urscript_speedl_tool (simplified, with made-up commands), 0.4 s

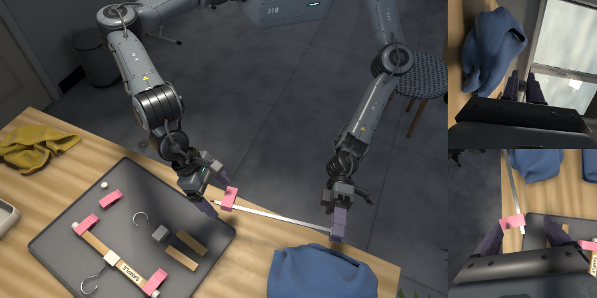R -37 707 387, 46 87 -16, -33 0 -94, 85. L 250 756 302, -27 0 -96, 1 -100 0, 20. Camera 1630, -3 80 60, 100 3 0

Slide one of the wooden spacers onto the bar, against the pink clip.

right: speedl(in_tool([-0.151, 0.138, 0.016, -0.17, 0.02, 0.31]), a=5)
right: rq_move(157)
left: speedl(in_tool([0.000, 0.000, 0.000, 0.00, 0.00, 0.00]), a=5)
left: rq_move(255)
